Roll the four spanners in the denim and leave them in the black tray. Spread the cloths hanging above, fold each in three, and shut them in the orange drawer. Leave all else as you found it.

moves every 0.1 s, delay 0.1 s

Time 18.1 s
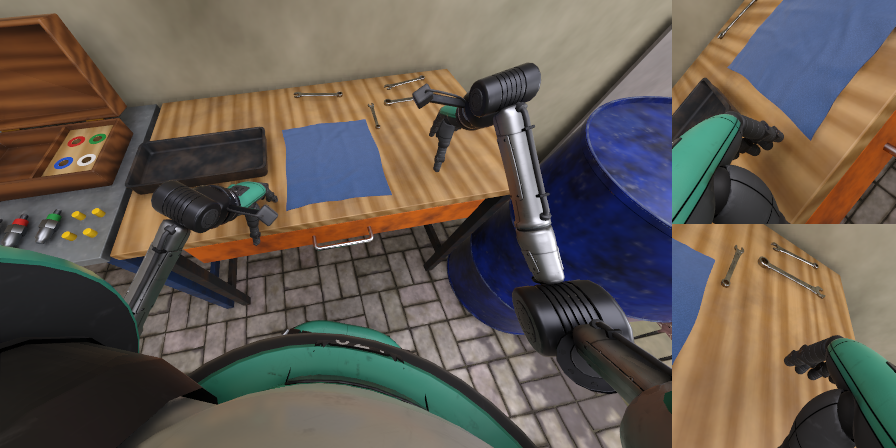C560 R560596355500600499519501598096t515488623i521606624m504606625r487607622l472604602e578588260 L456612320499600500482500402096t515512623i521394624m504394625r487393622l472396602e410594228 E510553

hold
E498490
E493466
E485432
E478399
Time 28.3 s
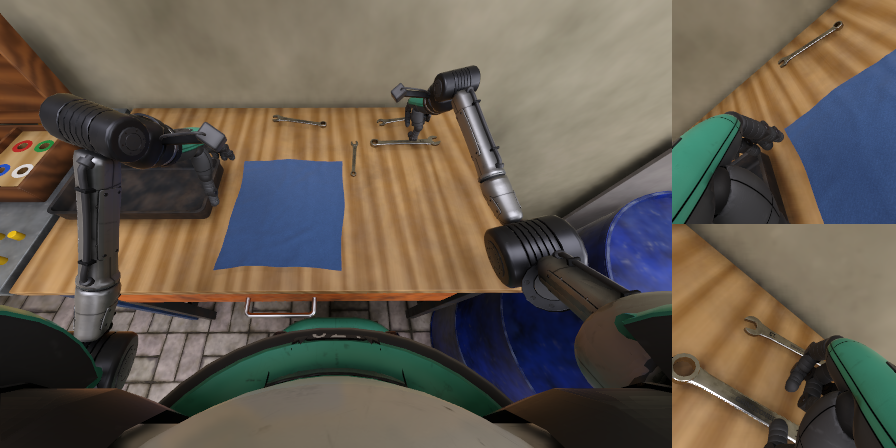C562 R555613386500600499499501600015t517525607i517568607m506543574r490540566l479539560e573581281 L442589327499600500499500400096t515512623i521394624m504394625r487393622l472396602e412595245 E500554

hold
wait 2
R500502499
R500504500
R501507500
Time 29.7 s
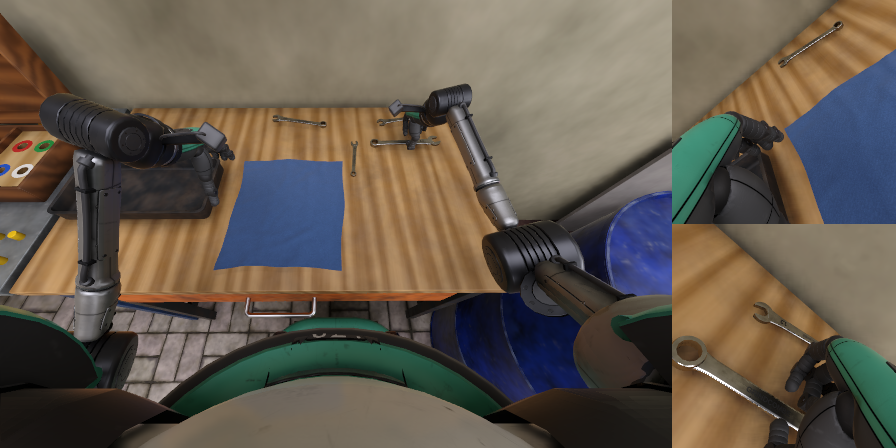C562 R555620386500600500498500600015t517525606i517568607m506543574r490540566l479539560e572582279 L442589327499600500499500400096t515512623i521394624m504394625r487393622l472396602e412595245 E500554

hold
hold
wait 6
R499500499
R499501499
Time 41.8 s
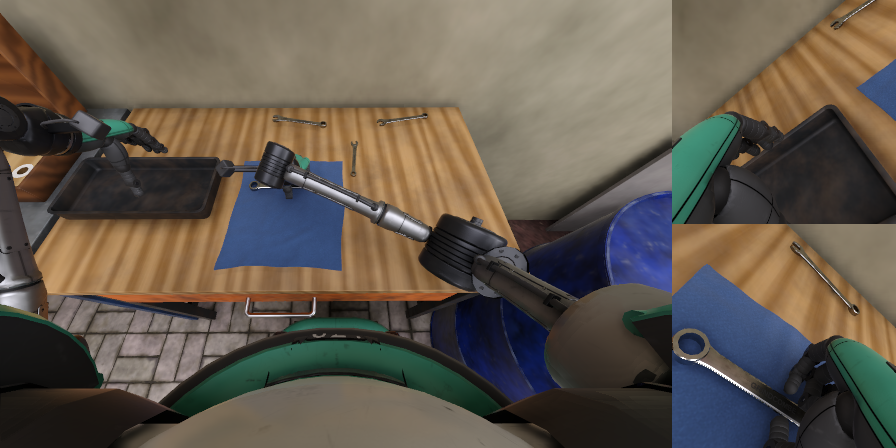C562 R471622345500600500501500600012t518528606i518566608m506544574r490539565l479539559e548582282 L403589333499600500499500400096t515512623i521394624m504394625r487393622l472396602e402590241 E500554

R502481501500494500500r500501501
R503486502500490500500
R506492504500485500500
R510496505500483500500
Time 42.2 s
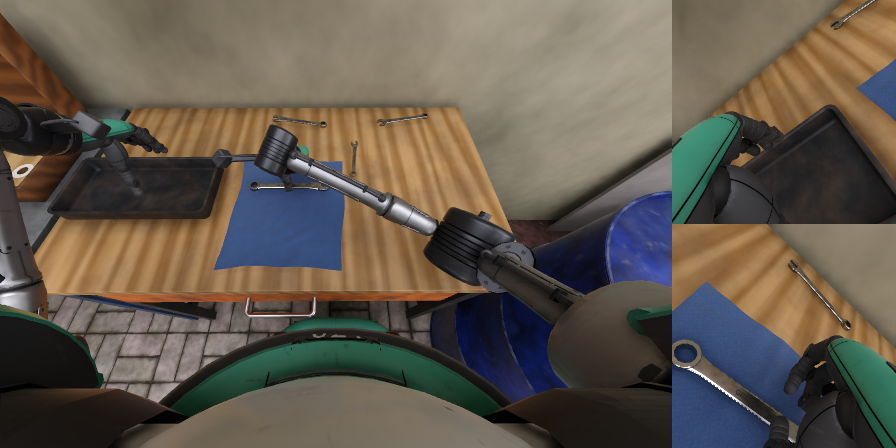C562 R472614345500600500492500600012t518528606i518566608m506544574r490540566l479539559e550580284 L403589333499600500499500400096t515512623i521394624m504394625r487393622l472396602e402590241 E500554

R512497507500483500500
R513497508500483500500
R515497509499482500500
R517498510499482500500e524492504
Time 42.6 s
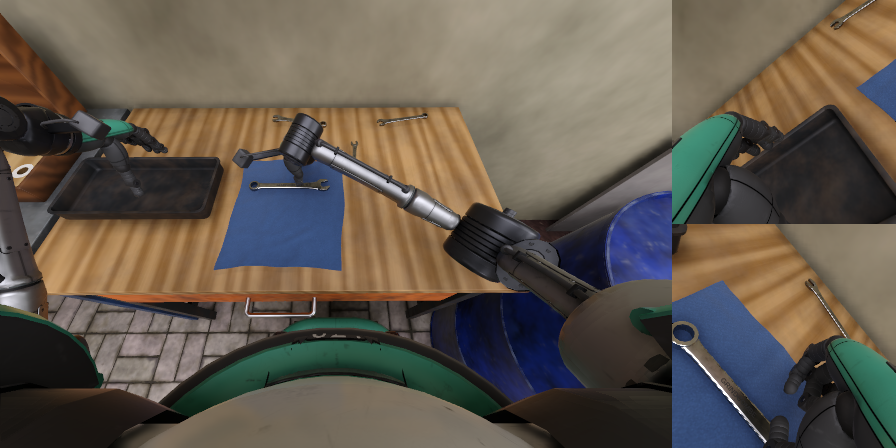C562 R476613348500600500468500595012t518528606i518566608m506544574r490540566l479539559e559579285 L403589333499600500499500400096t515512623i521394624m504394625r487393622l472396602e402590241 E500554

R519498511500483501500
R521498512500483501500
R521498512500483500500
R522498513500483500500
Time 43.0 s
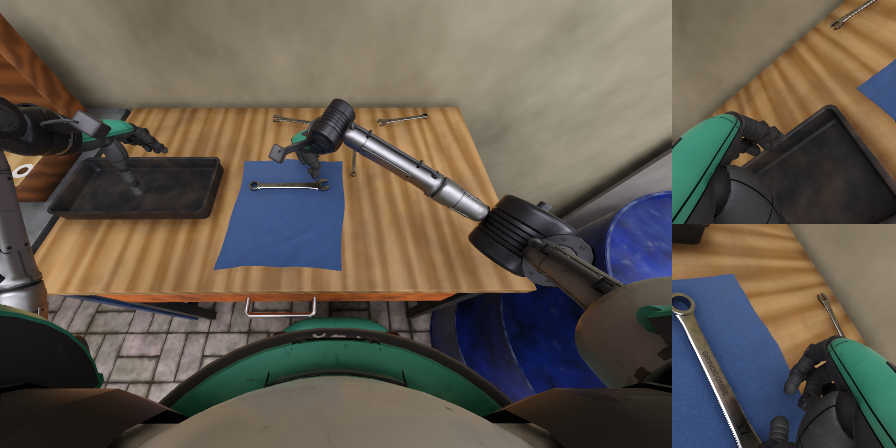C562 R484612352500600500444500583012t518528606i518566608m506544574r490540566l479539559e568576286 L403589333499600500499500400096t515512623i521394624m504394625r487393622l472396602e402590241 E500554

R522499514500483500500
R523499514499483500500
R523499514500483500500
R522499513500482500500
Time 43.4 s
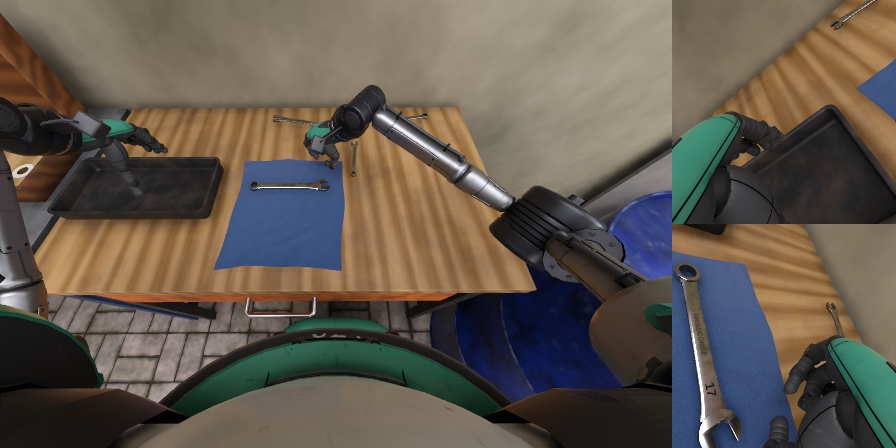C562 R493612358500600500425500567012t518528606i518566608m506544574r490540566l479539559e574572287 L403589333499600500499500400096t515512623i521394624m504394625r487393622l472396602e402590241 E500554

R521500512500482500500
R520500512500483500500
R519502512500483499500
R519506512500483499500
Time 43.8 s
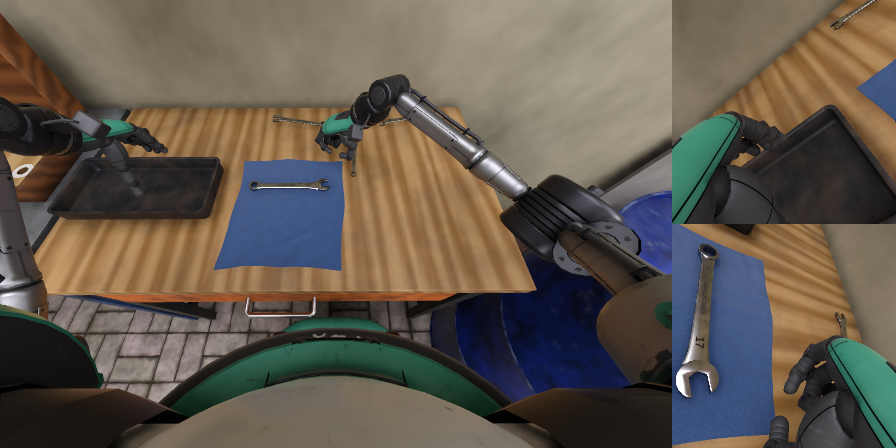C562 R502612363500600500411500546012t518528606i518566608m506544574r490540566l479539559e576569289 L403589333499600500499500400096t515512623i521394624m504394625r487393622l472396602e402590241 E500554

R519508512500483500500
R519510511500484500500
R517510510500485500500
R514509508500488499500
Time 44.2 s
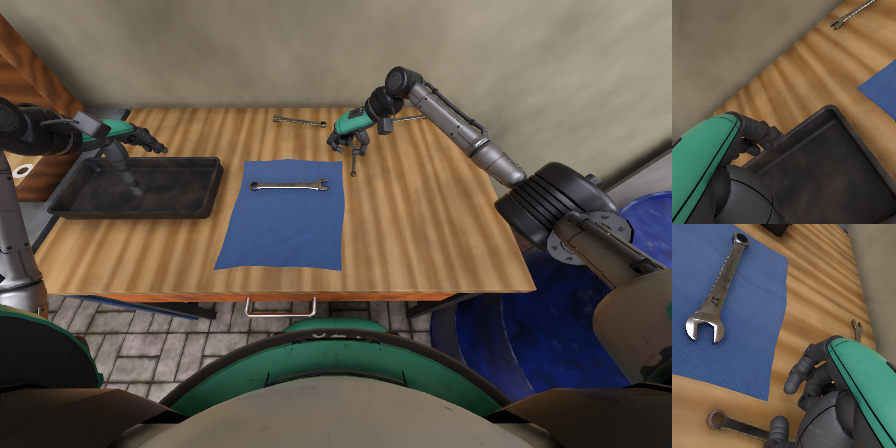C562 R510615368500600500403500523012t518528606i518566608m506544574r490540566l479539559e573566292 L403589333499600500499500400096t515512623i521394624m504394625r487393622l472396602e402590241 E500554

R510506506500491499500
R505503503501495500500
hold
hold
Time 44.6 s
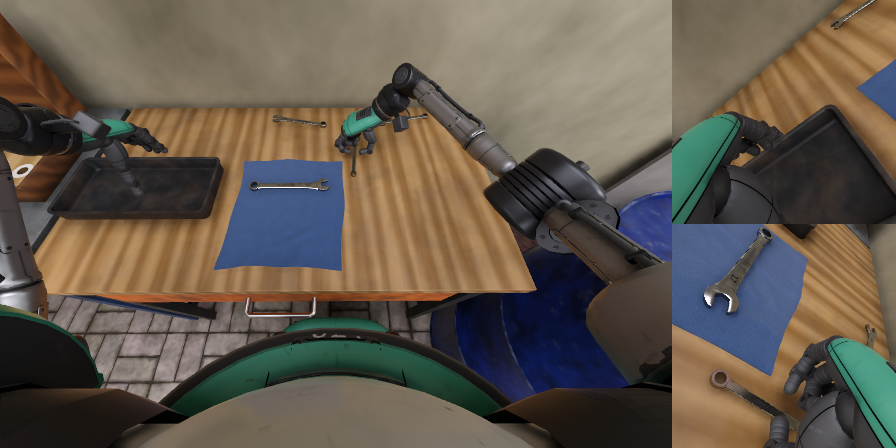C562 R514618370500600500400500509012t518528606i518566608m506544574r490540566l479539559e568563295 L403589333499600500499500400096t515512623i521394624m504394625r487393622l472396602e402590241 E500554

hold
R500501501
R500503501
R499505501
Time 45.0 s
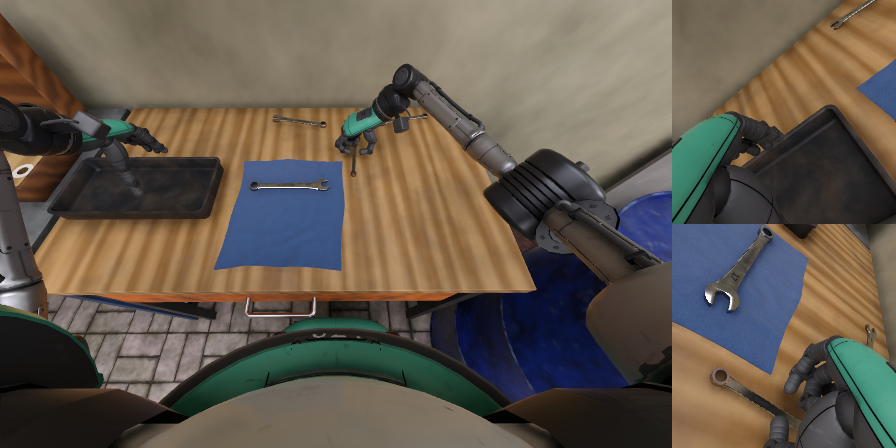C562 R514618371500600500400500509012t518528606i518566608m506544574r490540566l479539559e568564295 L403589333499600500499500400096t515512623i521394624m504394625r487393622l472396602e402590241 E500554

R499507501500500499500
R500508501
R500507501
R500506501
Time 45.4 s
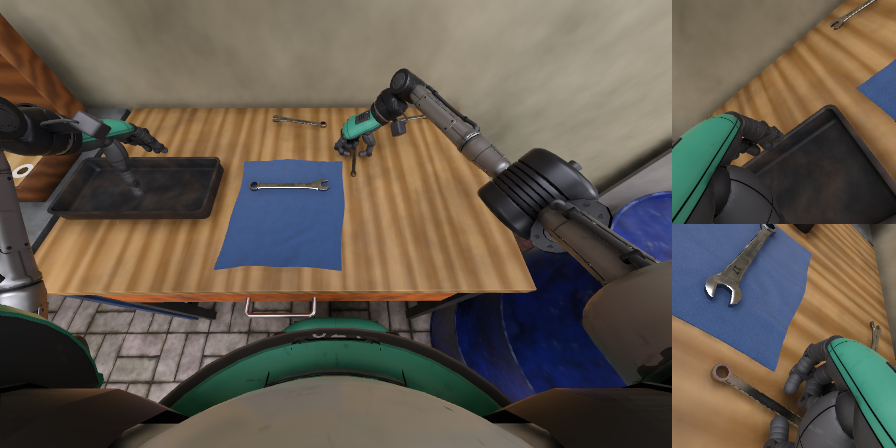C562 R514621371501600500400501509012t518528606i518566608m506544574r490540566l479539559e566564295 L403589333499600500499500400096t515512623i521394624m504394625r487393622l472396602e402590241 E500554

R499504501500499500500
hold
R500500500500500500500
hold
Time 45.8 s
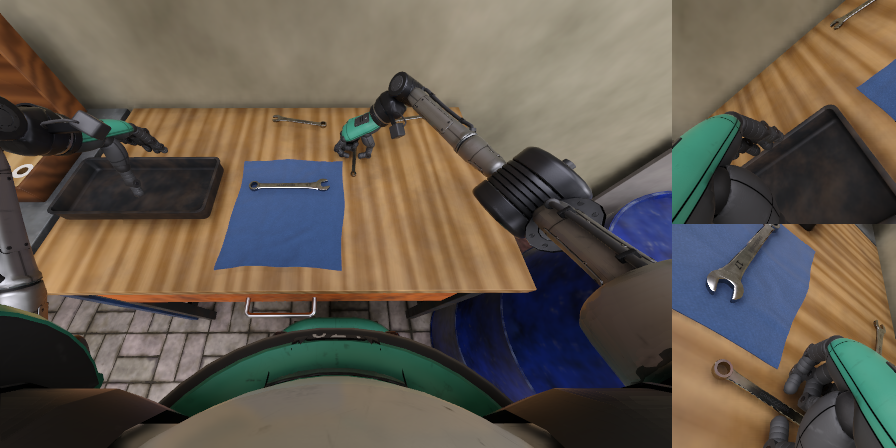C562 R514623371500600500400500508012t518528606i518566608m506544574r490540566l479539559e565563295 L403589333499600500499500400096t515512623i521394624m504394625r487393622l472396602e402590241 E500554

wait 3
R500500500
R500501500
hold
R500501500
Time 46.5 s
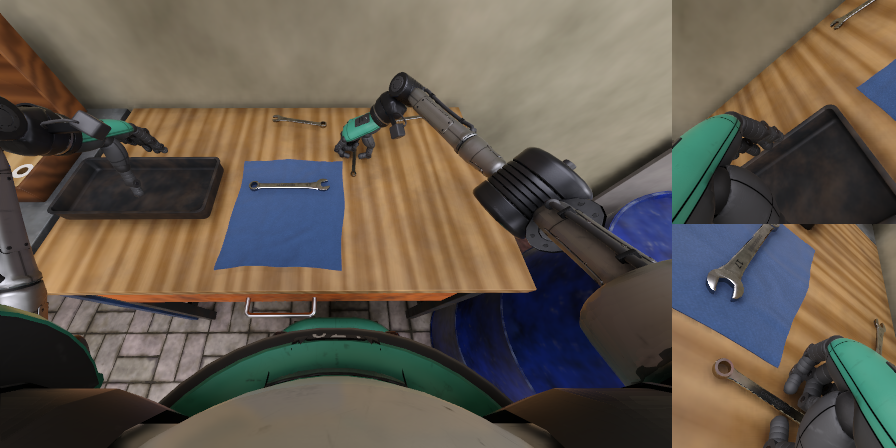C562 R514623371500600500400501509012t518528606i518566608m506544574r490540566l479539559e565563295 L403589333499600500499500400096t515512623i521394624m504394625r487393622l472396602e402590241 E500554

R500502499
hold
Ri499500500
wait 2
Rt500505500i500496501
hold
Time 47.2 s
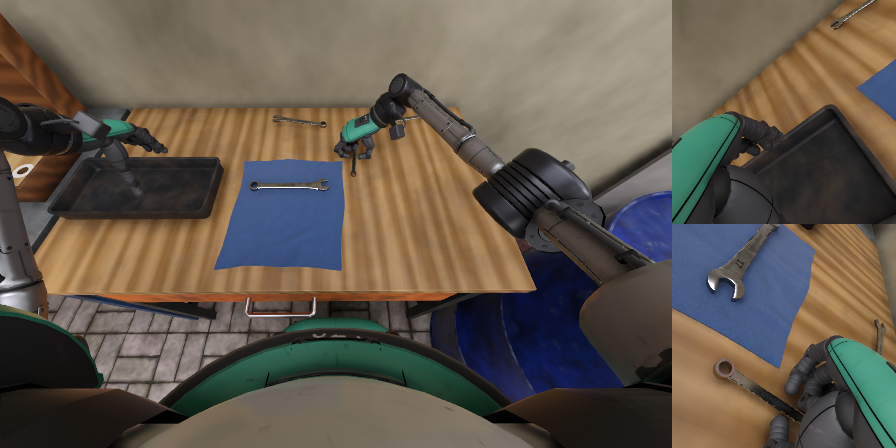C562 R514623371500600500400500509011t518528606i518565607m506544574r490540566l479539559e565564295 L403589333499600500499500400096t515512623i521394624m504394625r487393622l472396602e402590241 E500554

R501501500i500496501
Rt500502500i501495500
Rt500502500i501495500
Rt500502500i501495500
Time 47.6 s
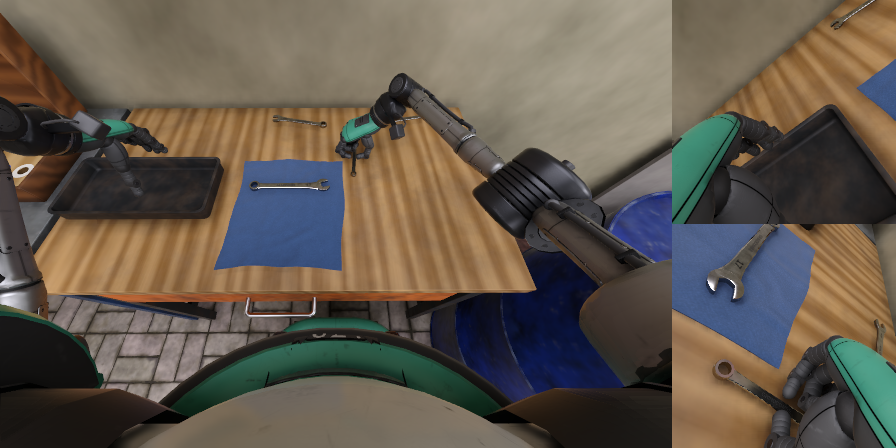C562 R514623371500600500400500509004t518533607i518560608m506544574r490540566l479539559e565564295 L403589333499600500499500400096t515512623i521394624m504394625r487393622l472396602e402590241 E500554

Rt500503500i500496501
Rt500503500i500496501
R501501500t500499499i500499499
Rt501502498i501497498m500500498r500500498l500501498
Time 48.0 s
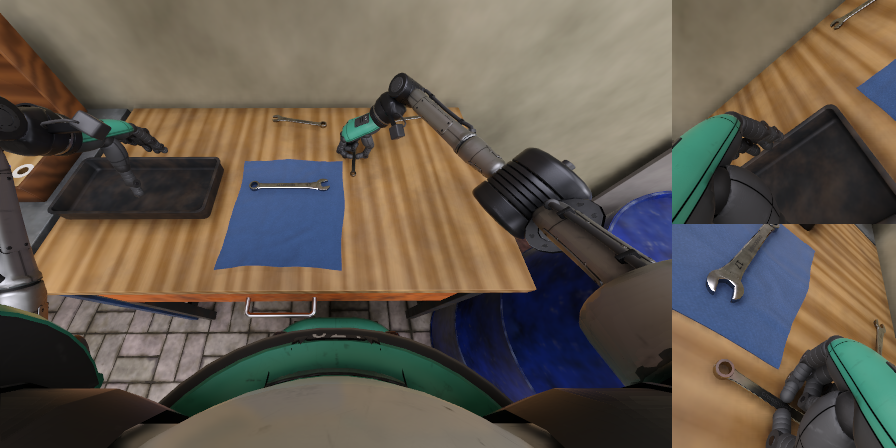C562 R514623371500600500400500509000t517535607i519556609m506544574r490540566l479539559e565564295 L403589333499600500499500400096t515512623i521394624m504394625r487393622l472396602e402590241 E500554

Rm500500497r500500497l501500497
Rt500504499m500500497r500500497l501500497
Ri500496499m500500497r500500497l501501497
Rm500500497r500500497l500501498
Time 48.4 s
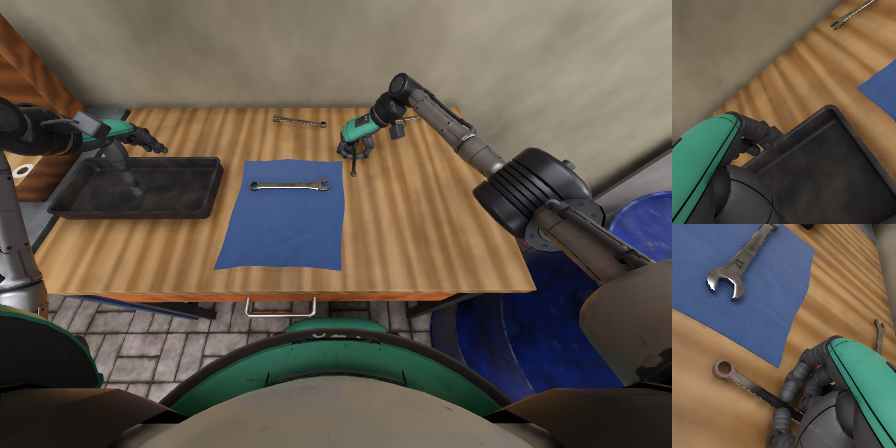C562 R514623371500600500400500509000t518535606i519556608m506544571r490540563l479539556e565564295 L403589333499600500499500400096t515512623i521394624m504394625r487393622l472396602e402590241 E500554

Ri500496498m500500497l500501498
Rm500500497r500501498l500501498
hold
R500498500
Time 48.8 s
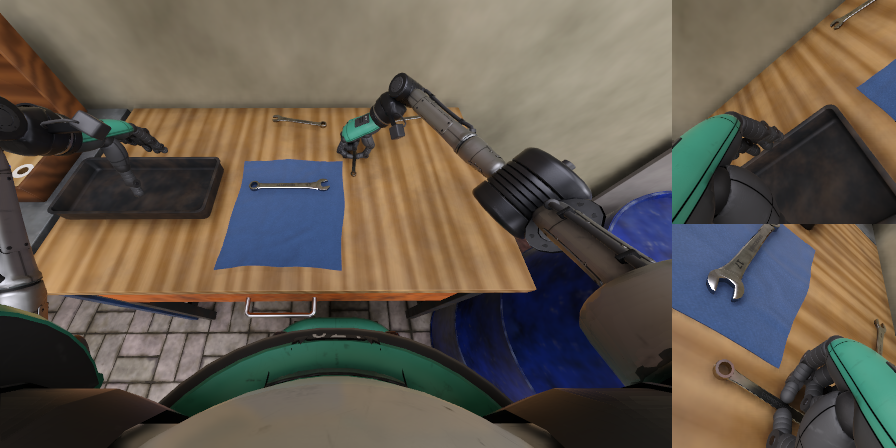C562 R514623371500600500400500509000t517535606i519556608m506544567r490541560l479541554e565564295 L403589333499600500499500400096t515512623i521394624m504394625r487393622l472396602e402590241 E500554

R500495500t501504498i501495497m500501498r500501498l500500499
R500492500
R500490500t501505498m500501498r500501498l500501498
R500489500
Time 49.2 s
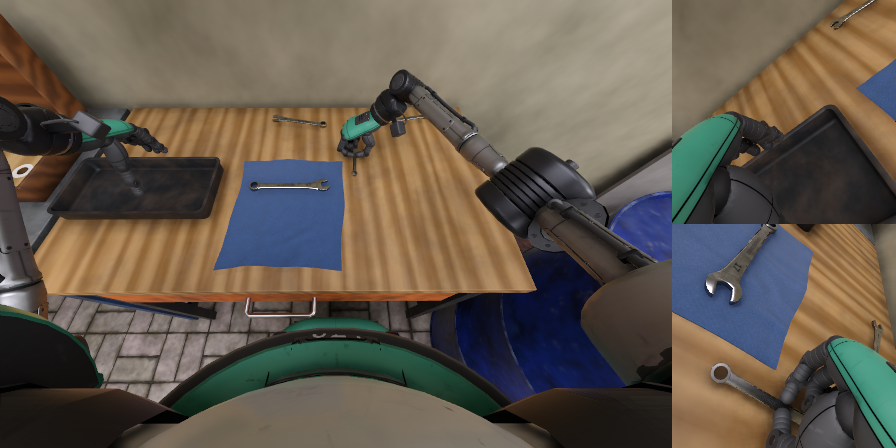C562 R514621371501600500400501509000t518535607i519554606m506545565r490542558l478541552e565563295 L403589333499600500499500400096t515512623i521394624m504394625r487393622l472396602e402590241 E500554

R500489500
R500490500i500497499m500500499r499501499
R500490500
R500492500
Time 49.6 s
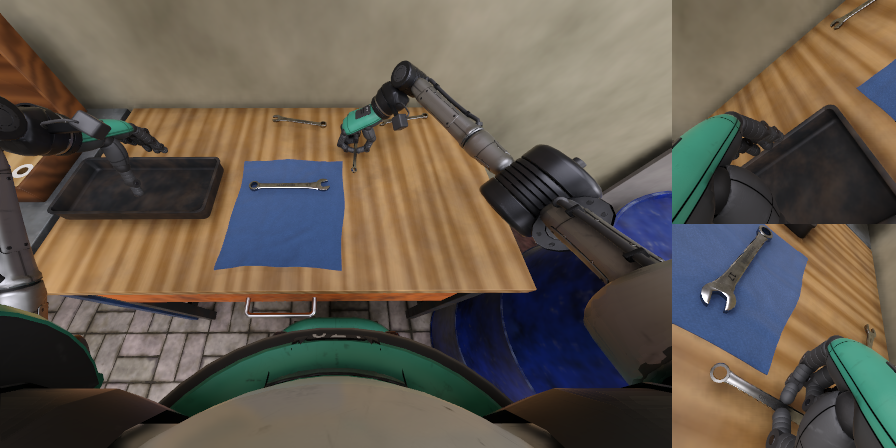C562 R514617371501600500400501509000t518535607i519554606m506545563r490543556l478542551e567563295 L403589333499600500499500400096t515512623i521394624m504394625r487393622l472396602e402590241 E500554

hold
hold
hold
R497498498500502500500
R495497496500506500500t500506496
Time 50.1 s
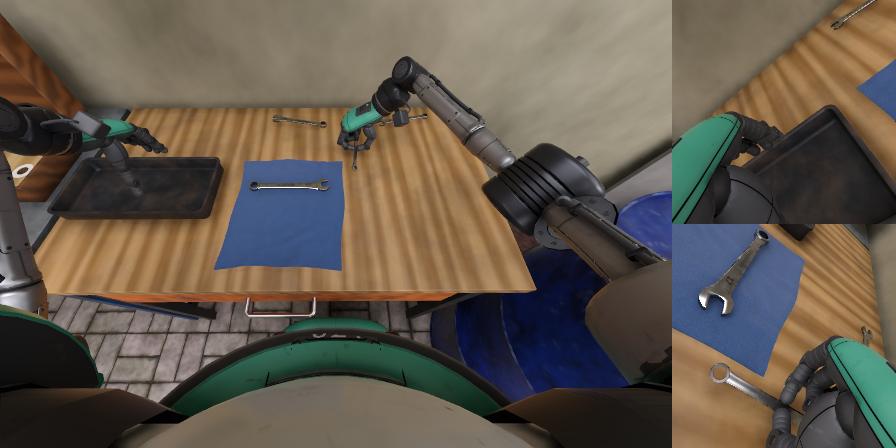C562 R514616371501600500400501509000t518535607i519554607m506545563r490543556l478542551e567562296 L403589333499600500499500400096t515512623i521394624m504394625r487393622l472396602e402590241 E500554

R492497493500509500500
R490496491500511501500
R488496490500512501500
R487496490500514501500
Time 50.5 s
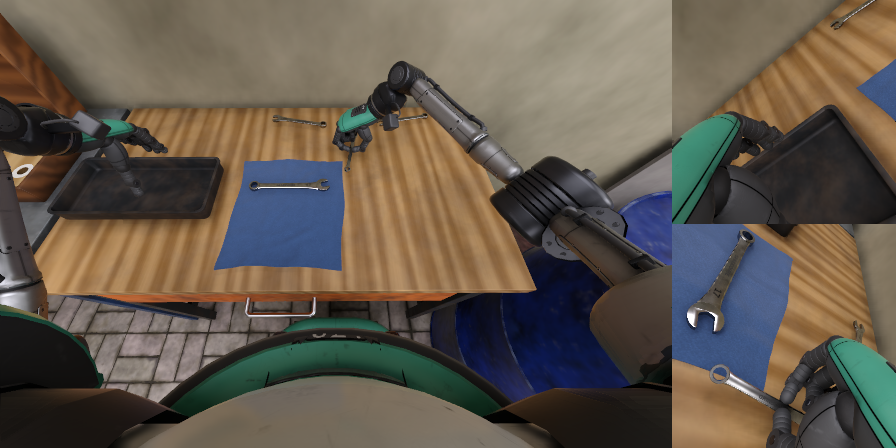C562 R510614368500600500403500523000t517535607i519554607m506545563r490543556l478542551e571565293 L403589333499600500499500400096t515512623i521394624m504394625r487393622l472396602e402590241 E500554

R486496490500515501500
R487496490500515501500
R486497489500514500500
R486497489500514500500i500498500
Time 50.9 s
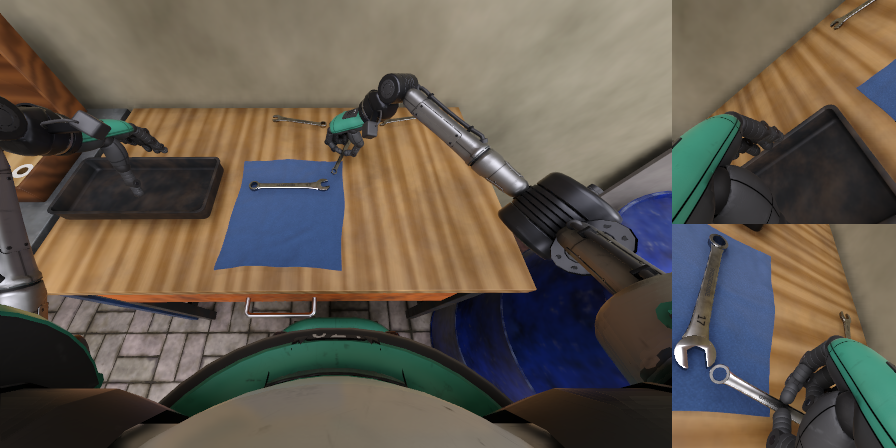C562 R505613364500600500410500543000t517535607i519554607m506545563r490543556l478542551e576569289 L403589333499600500499500400096t515512623i521394624m504394625r487393622l472396602e402590241 E500554

R485497489500514500500
R485498489500515501500
R485498489500515501500e501504497
R486499488500515500500
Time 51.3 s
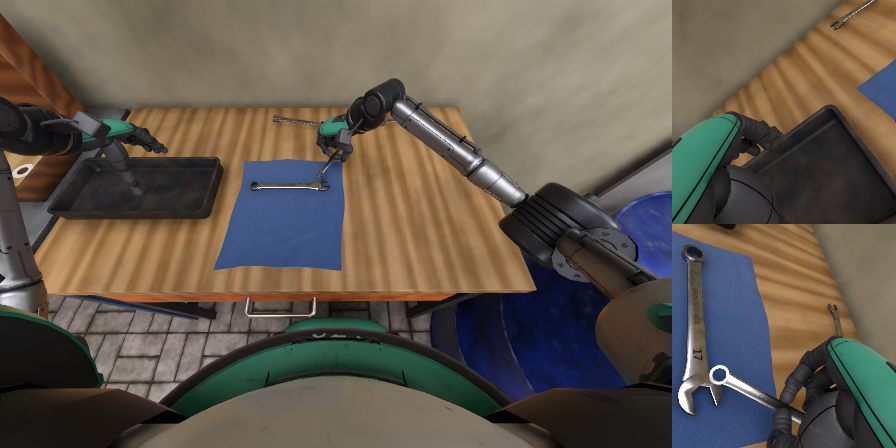C562 R499612360499600500421500561000t517535607i519554607m506545563r490543556l478542551e577571287 L403589333499600500499500400096t515512623i521394624m504394625r487393622l472396602e402590241 E500554

R485498489500514500500
R484500489500514500500
R483501489500515500500
R483501488500515500500
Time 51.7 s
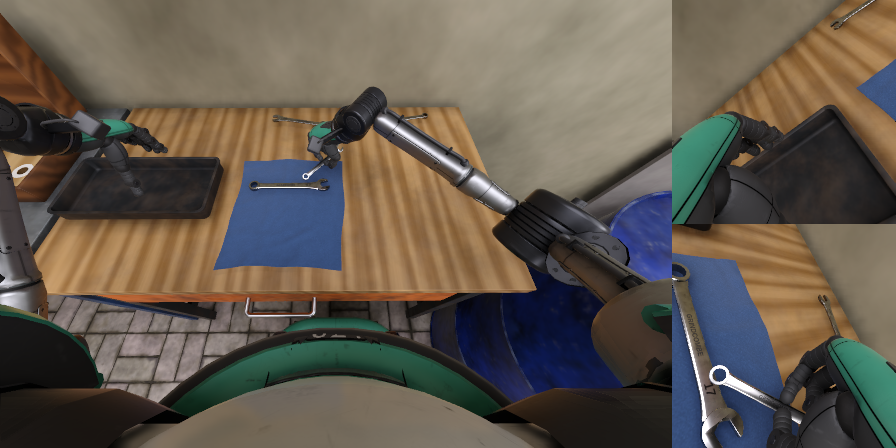C562 R492612355500600500435500576000t517535607i519554607m506545563r490543556l478542551e575574286 L403589333499600500499500400096t515512623i521394624m504394625r487393622l472396602e402590241 E500554

R483501487500514500500
R482501487500514500500
R481501487500515500500
R482501488500515500500
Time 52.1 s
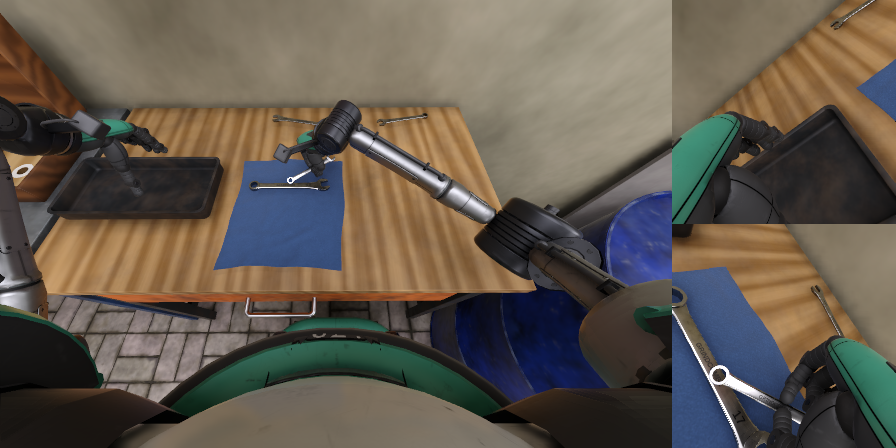C562 R485612350499600500453500588000t517535607i519554607m506545563r490543556l478542551e569577285 L403589333499600500499500400096t515512623i521394624m504394625r487393622l472396602e402590241 E500554

R482503489500515500500
R483504489500514499500
R483504489500514499500
R484503489500514500500
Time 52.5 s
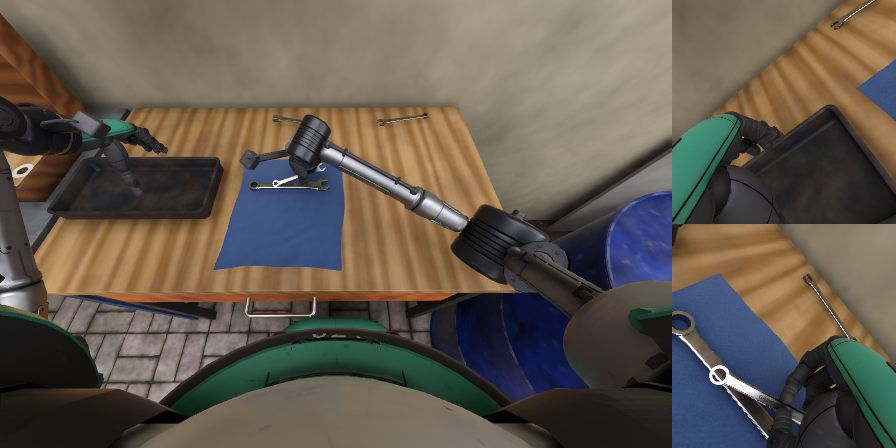C562 R478614346500600500473500596000t517535607i519554607m506545563r490543556l478542551e561580284 L403589333499600500499500400096t515512623i521394624m504394625r487393622l472396602e402590241 E500554

R485504490500515500500
R487506491500514500500e480501498
R489508492501512500500
R492509494501509500500
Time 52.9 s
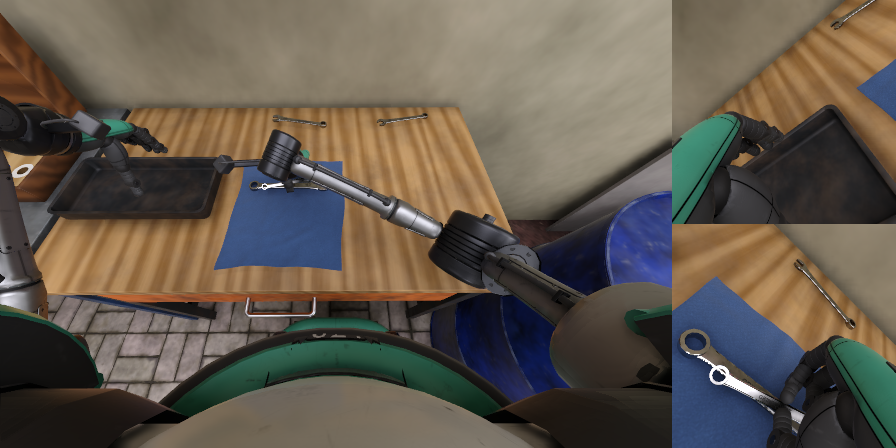C562 R472616342500600500493500600000t517535607i519554607m506545563r490543556l478542551e552581283 L403589333499600500499500400096t515512623i521394624m504394625r487393622l472396602e402590241 E500554

R494512495500506500500
R496512497
R498508499500501500500
hold
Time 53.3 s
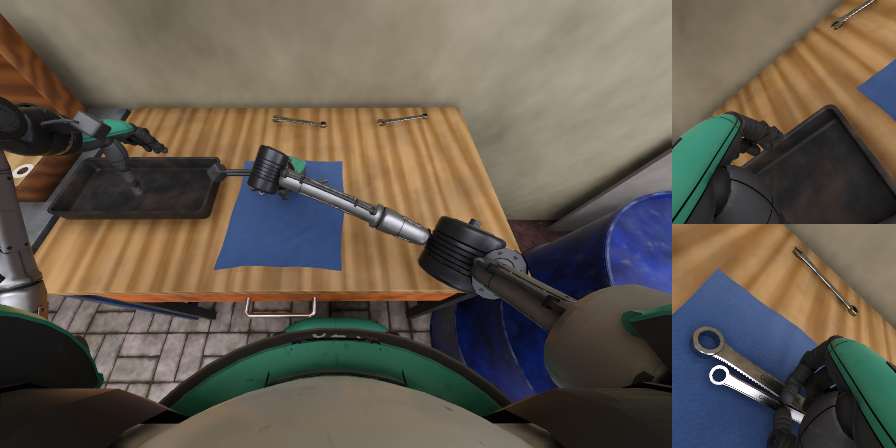C562 R469621341500600500501500600000t517535607i519554607m506545563r490543556l478542551e547583282 L403589333499600500499500400096t515512623i521394624m504394625r487393622l472396602e402590241 E500554

hold
hold
R500501500
R500502500t501504497
Rt500502499i500499500
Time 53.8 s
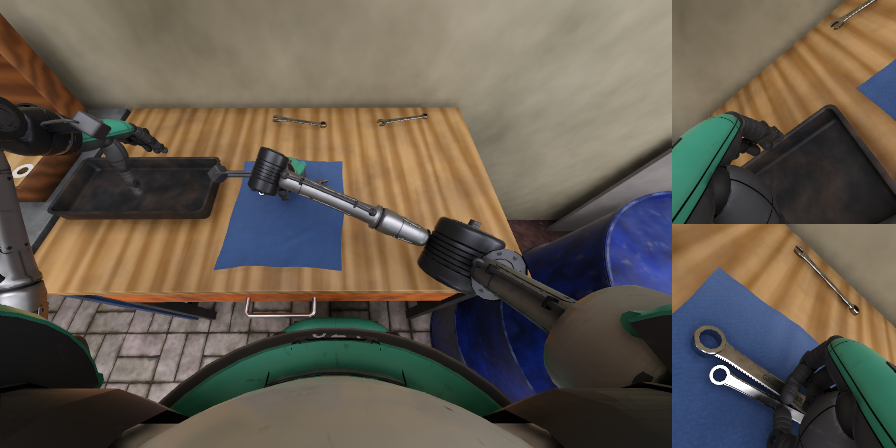C562 R469621341500600500501500600000t517535607i519555607m506545563r490543556l478542551e547583281 L403589333499600500499500400096t515512623i521394624m504394625r487393622l472396602e402590241 E500554

Rt500499500i500501500
Rt500499500i500502500
Rt500498500i500503500
Rt500497500i499503500
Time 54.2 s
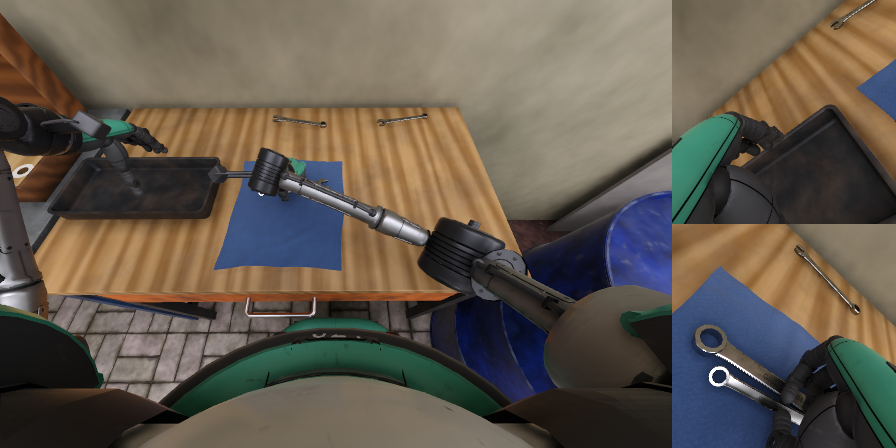C562 R469621341500600500501500600001t517534607i519555607m506545563r490543556l478542551e547583281 L403589333499600500499500400096t515512623i521394624m504394625r487393622l472396602e402590241 E500554

Rt500495500i499507501m500500502r500499501l500499501
Rt500498500i499508501m500499505r500498504l500500503
Ri499507501m500498507r500499503l500499504
Ri499505501m500499507r500499506l501497504
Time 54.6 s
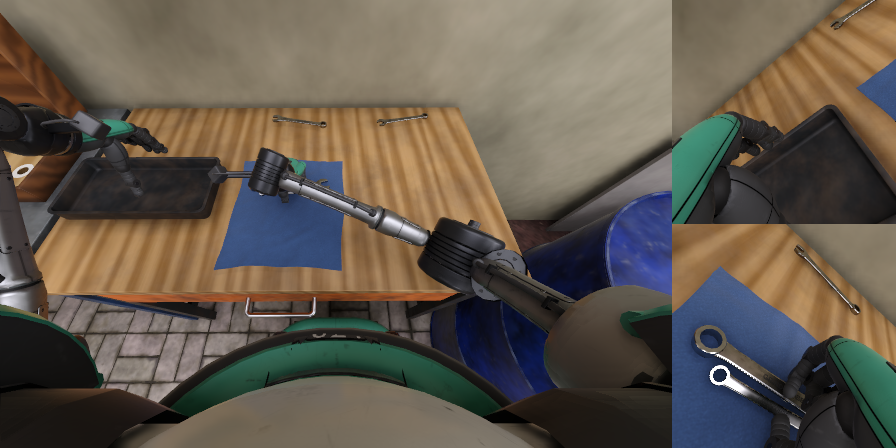C562 R469621341500600500501500600008t517530607i518563607m506544567r490541559l478541553e547583281 L403589333499600500499500400096t515512623i521394624m504394625r487393622l472396602e402590241 E500554

Rm500500505l501498504
Rm500500503r500499505l501499504
Rm500500502r500500502
Rr500500502
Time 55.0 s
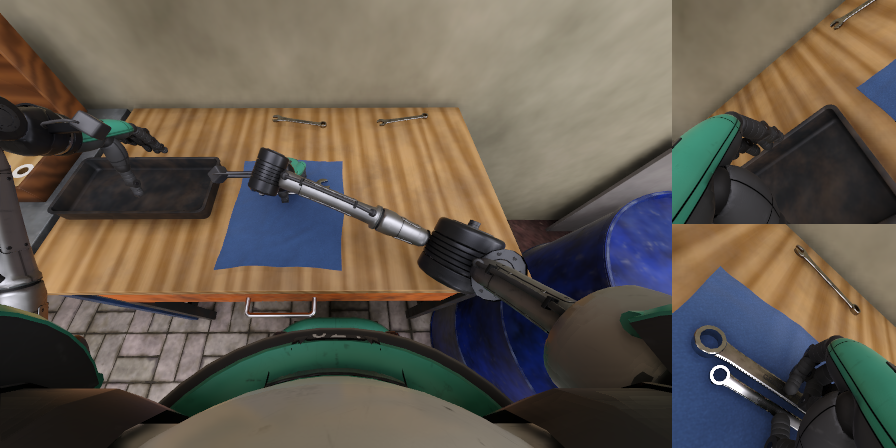C562 R469621341500600500501500600009t517530607i517565607m506543573r490540565l479539558e547583281 L403589333499600500499500400096t515512623i521394624m504394625r487393622l472396602e402590241 E500554

Ri499500501l500500501
Ri500500501
Li499500500m500507500r500502500
Ri500500501 Li497500500m500533494r500520501l501508504
Ri500499501 Li495500500m501555473r501551487l503537506
Lm502549457r502561457l507561486
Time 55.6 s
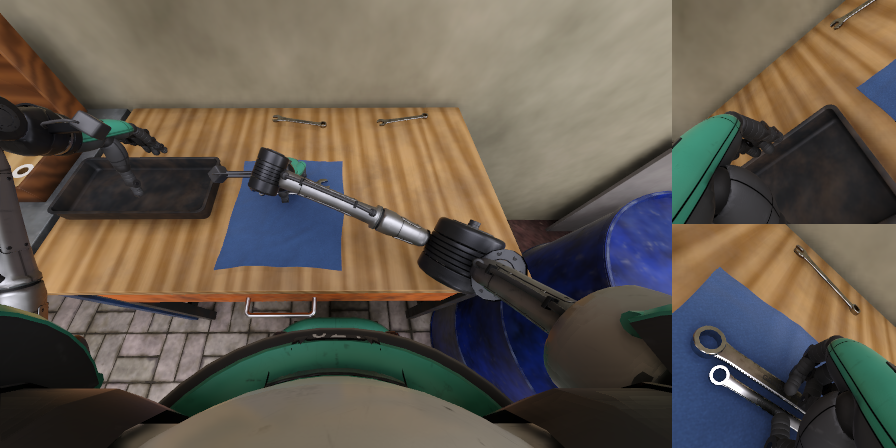C562 R469621341500600500501500600008t517531607i518565608m506543574r490540566l478539560e547583281 L403589333499600500499500400096t515512623i520394624m504407625r487400622l472398603e402590241 E500554

Li497500500m502525462r502539448l506551460
Lm501507480r502513465l504524457
Lm500502493r501501488l500503472
Lm500501495l500500492
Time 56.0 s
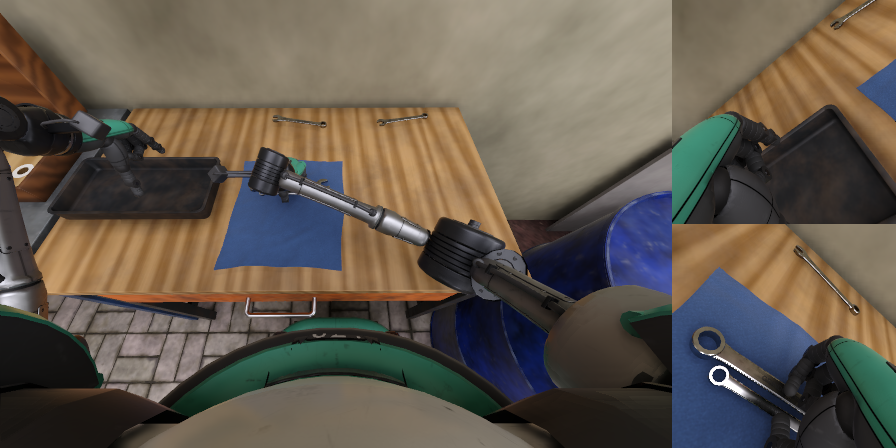C562 R469621341500600500501500600008t517531607i518564608m506543574r490540566l478539560e547583281 L403589333499600500499500400072t515512623i515395624m506456579r490460572l479462571e402590241 E500554

R500500499i499499500 Lt500498501i500507502m500500496r500499496l500499496
R501493499 L503500503t500492501i500512501
R502485500499500499500t500497500i499502500 L506500506t500488501i500515498
R504479501 L510499510t500487501i500511494
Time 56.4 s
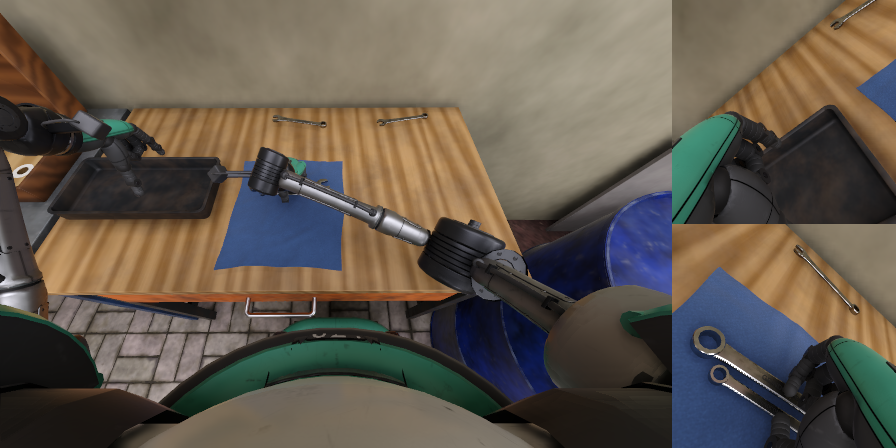C562 R469620340500600500501500600008t517531607i518563608m506543574r490540566l478539560e547583281 L403589334499600500499500400066t515510624i515403626m506457574r490460567l479461560e402590241 E500554

R505480502500499500500i500502500 L513500512i500511487
R509486504500498500500 L516500515500501500500i501511485
R511492505500497500500 L517500516500502500500t500499497i501510489
R513495506500497500500 L517501517500502500500t500495493i501510496
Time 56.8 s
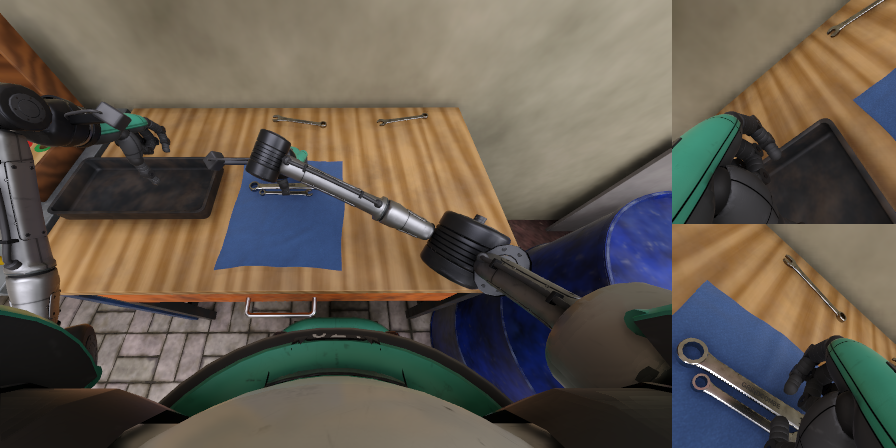C562 R472613341500600500500500600012t517528607i517566608m506543574r490540566l478539560e549581283 L409589339499600500498500400043t515496625i516421612m506456574r490459566l479461560e403589246 E500554

R516496508500497500500 L518502517500503500500t501489485i501506499
R519496510500497500500 L518503517t501489484i501505500
R521497512500497500500e519496504 L519503517501502500500t500491489i500504500
R523498514500497500500 L519504517501502500500t500491495i500503500
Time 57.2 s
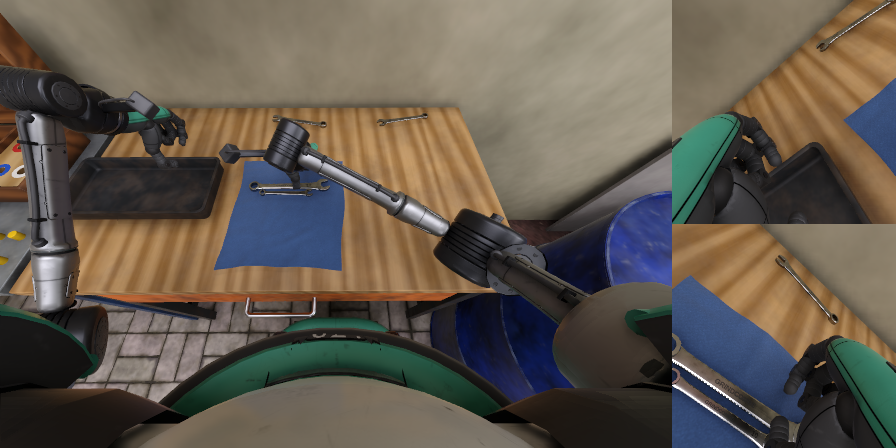C562 R478611344500600500495500600012t517528607i518566608m506543574r490540566l478539560e555581284 L416590346499600500495500400027t517485611i517430608m506456574r490459566l479461560e404588252 E500554

R525498516499497500500 L519504517500503500500t501490499i500502500
R528498518499497500500 L518505517500503499500t500497499i501504498m500500499r500500499l500500499
R530497520500497500500 L519506517t500503500i500501500m501500500r500501500l500501500
R533498522500497500500 L519507517501502500500t500499500m500500501
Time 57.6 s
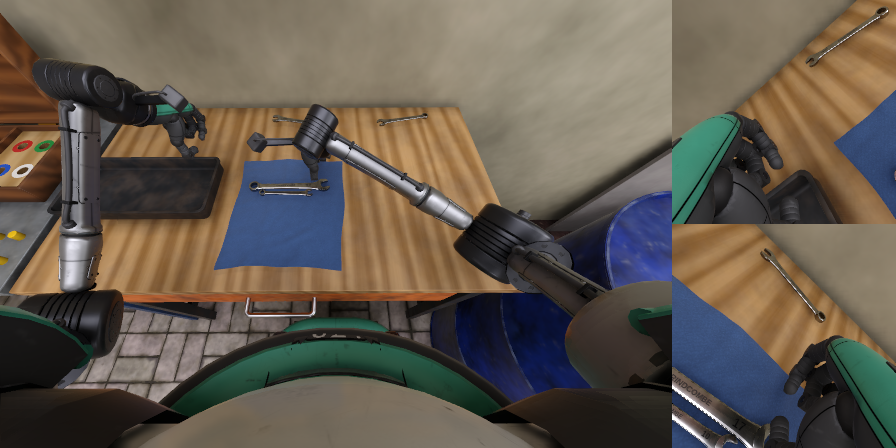C562 R489610351500600499491501600012t517528607i518566608m506543574r490540566l478539560e563579285 L424592353500600500491500400015t517475607i517434607m506457574r490459566l478461560e407588259 E500554

R535498523500497500500 L519507517501503500500t501497500m500500501
R537499525500497500500 L519508517500503500500t501495500
R539499527500497500500 L520508517500502500500t500496498i501505498m500500499r500499499l501499499
R542499529500497500500e522489501 L520509517500502500500t500499500i500499500m500499500r500499500l501499500
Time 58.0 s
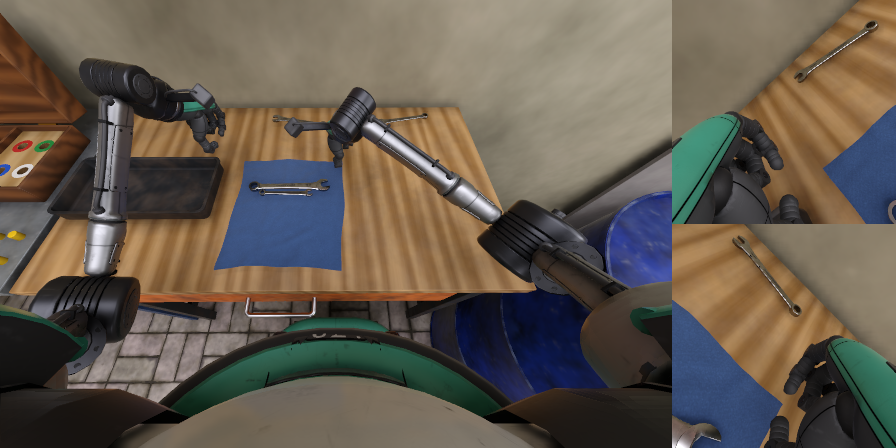C562 R503610360500600499486501599012t517528607i518566608m506543574r490540566l478539560e572577284 L432595360500600500487500401014t517474606i517434608m506457574r490460566l478461560e412588264 E500554

R544499529501497500500 L520509518501502500500i500499500m500499500
R543498529501498500500 L519509516501502500500
R540500526500498500500 L517509514500502500500
R533499523500498500500 L513507512m500501500
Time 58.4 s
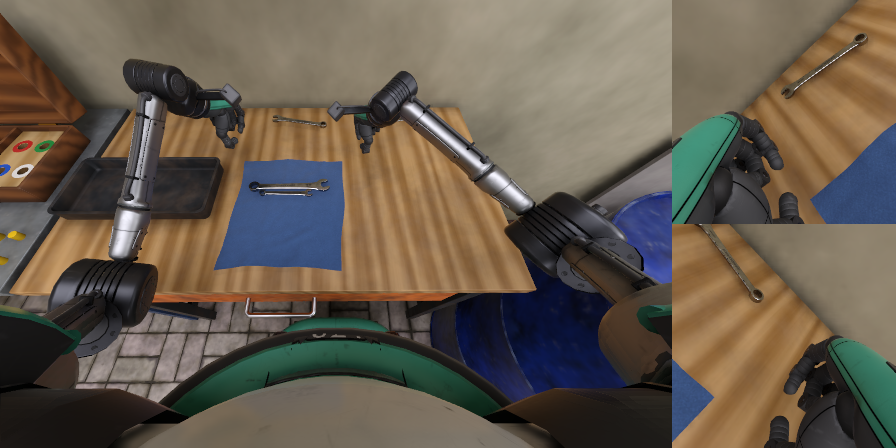C562 R521610372501600500482501598012t517528607i518566608m506543574r490540566l478539560e580573285 L440599367500600500485500401013t517473606i518434607m506456574r490459566l479461560e417587270 E500554

R525499517 L510505509500501500500
R514499509 L505502504
L502501501
hold
